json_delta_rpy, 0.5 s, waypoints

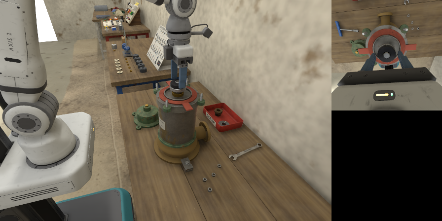R 510 5 320, 0 1 -100, 4 -100 -1, 65. Base. Camera 328 -515 582, 21 79 -58, 96 -26 -2

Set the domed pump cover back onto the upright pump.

{"arm": {"position": {"x": -23.5, "y": 62.6, "z": 22.8}, "rotation": {"roll": 0.0, "pitch": -0.1, "yaw": 0.0}, "grip": 0.55}, "base": {"forward": -0.1, "left": 0.0, "turn_left": 0.0}}
